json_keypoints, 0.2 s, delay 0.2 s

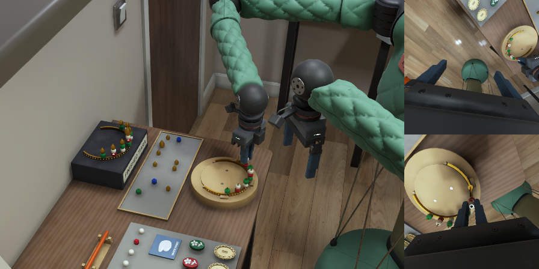R 604 -83 879, 0 0 -100, -82 -57 0, 14. L 608 207 1120, 0 0 -100, 0 -100 0, 110. Base. Camera 1144 1067 1948, -26 -74 -62, -95 31 3
{"right": {"points": [604.3, -82.8, 999.4, 618.6, -73.5, 879.4, 590.3, -93.1, 879.4]}, "left": {"points": [608.0, 206.5, 1240.4, 607.8, 141.5, 1120.4, 607.8, 271.5, 1120.4]}, "base": [0.0, 0.0, 0.000]}

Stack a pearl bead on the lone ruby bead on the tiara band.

{"right": {"points": [604.3, -82.4, 989.1, 616.8, -74.3, 869.1, 592.2, -91.3, 869.1]}, "left": {"points": [607.7, 206.5, 1240.5, 607.5, 141.5, 1120.5, 607.5, 271.5, 1120.5]}, "base": [0.3, 0.1, 0.000]}
